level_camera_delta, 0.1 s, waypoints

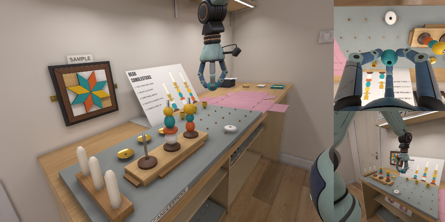R 168 117 639, 0 100 0, -96 0 -28, 35, tips 0 -26 146, 22 13 146, -22 13 146. Base. Camera 1109, -3 31 95, 100 9 0

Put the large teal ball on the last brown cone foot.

R447484445499501500485t500505498i494497498m505496498 B500501500
